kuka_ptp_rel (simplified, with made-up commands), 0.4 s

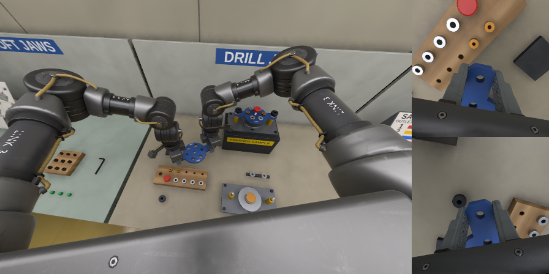R joints 92 9 -116 98 -65 -2 74, 481 -82 125, 0 0 -100, -97 -26 0, 34. L joints 90 10 -112 108 -69 -7 112, 437 80 127, 0 0 -100, 97 26 0, 34. Torso joints 825. Base. Head -8 54. Camera 124 -10 711, 58 -8 -81, -14 -99 0

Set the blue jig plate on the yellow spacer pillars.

R: PTP_REL {A1 0.26, A2 0.15, A3 0.20, A4 1.47, A5 -0.25, A6 -0.64, A7 1.20}
R: GRIP(1.4)
L: PTP_REL {A1 0.24, A2 -0.24, A3 0.12, A4 0.97, A5 -0.47, A6 -0.17, A7 1.19}
L: GRIP(0.0)
SET_base({forward -23.0, left 0.0, turn_left -0.05})
